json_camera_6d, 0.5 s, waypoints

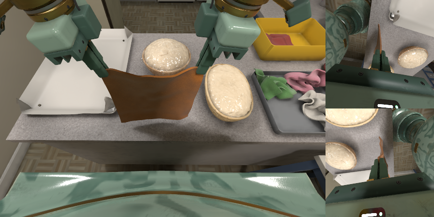R 86 -92 303, -14 46 87, 4 89 -46, 2. L -132 -84 299, 17 46 87, -3 -88 47, 3. Base. Head 0 60. Camera 498, 0 -50 -87
{"right": {"position": [0.086, -0.092, 0.303], "rotation": [0.989, 0.035, 0.145, 0.037, 0.885, -0.464], "gripper": 0.002}, "left": {"position": [-0.132, -0.084, 0.299], "rotation": [-0.984, 0.108, 0.138, -0.031, -0.881, 0.473], "gripper": 0.003}, "base": [0.000, 0.000, 0.000], "head": [0.002, 1.049]}

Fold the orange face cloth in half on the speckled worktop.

{"right": {"position": [0.086, -0.077, 0.306], "rotation": [0.989, 0.041, 0.142, 0.036, 0.865, -0.501], "gripper": 0.000}, "left": {"position": [-0.132, -0.070, 0.302], "rotation": [-0.984, 0.113, 0.135, -0.031, -0.863, 0.504], "gripper": 0.000}, "base": [0.000, 0.000, 0.000], "head": [0.001, 1.048]}
